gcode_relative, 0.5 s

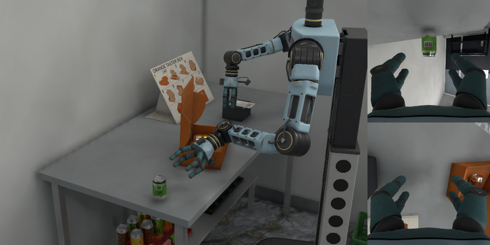R 385 -267 136, 0 26 -97, -1 97 26, 86, tips 19 -51 131, 19 51 131, -19 51 131, -19 -51 131. L 478 324 105, 63 66 -40, -72 69 1, 86, tips 19 50 131, 19 -52 132, -19 -52 132, -19 52 132. Base. Camera 126 1829 922, 21 -90 -38, -98 -22 0

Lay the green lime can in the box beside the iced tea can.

T1 G91 G1 X0.0 Y0.0 Z0.0 A0.0 B0.0 C0.0 S86.7
T2 G91 G1 X1.0 Y0.2 Z-0.3 A0.0 B0.0 C0.0 S85.1
T2 M100 (thumb) 0.0 6.8 0.1
T2 M100 (index) 0.0 -8.1 -1.4
T2 M100 (middle) 0.0 -9.1 -1.4
T2 M100 (ring) 0.0 9.1 -1.4
